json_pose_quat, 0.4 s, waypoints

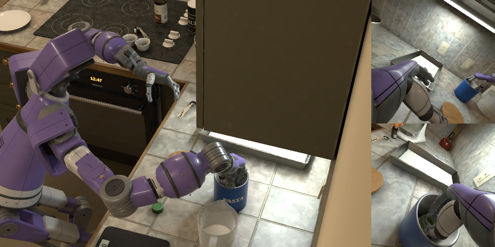R 520 -469 103, 0 0 -100, 88 48 0, 26, tips 15 26 124, 21 68 126, 3 66 125, -13 61 121. L 466 -58 167, -19 -88 -43, -98 21 0, 80, tips 15 1 125, 21 -94 126, 4 -94 125, -13 -95 122. Camera -63 -1474 1370, 30 69 -66, 91 -41 -2
{"right": {"position": [0.520, -0.469, 0.103], "rotation": [0.001, -0.510, -0.860, 0.001], "gripper": 0.026, "thumb": [0.015, 0.026, 0.124], "index": [0.021, 0.068, 0.126], "middle": [0.003, 0.066, 0.125], "ring": [-0.013, 0.061, 0.121]}, "left": {"position": [0.466, -0.058, 0.167], "rotation": [0.418, 0.530, -0.658, 0.335], "gripper": 0.080, "thumb": [0.015, 0.001, 0.125], "index": [0.021, -0.094, 0.126], "middle": [0.004, -0.094, 0.125], "ring": [-0.013, -0.095, 0.122]}}

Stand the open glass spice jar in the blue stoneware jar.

{"right": {"position": [0.519, -0.469, 0.103], "gripper": 0.025}, "left": {"position": [0.466, -0.057, 0.167], "middle": [0.004, -0.095, 0.125]}}
